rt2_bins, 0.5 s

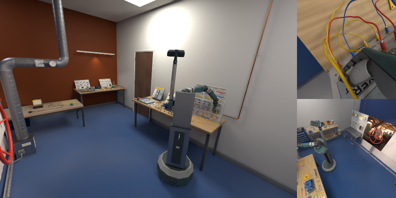R 484 -558 966, -5 -72 -70, 33 65 -69, 5, tips 16 35 124, 16 64 126, 7 45 63. Base. Camera -1689 21 1711, 92 27 -28, 29 -95 5

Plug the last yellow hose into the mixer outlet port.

0 117 135 125 107 117 140 231 127 125 128 128 127 128 128 127 133 128 128 128
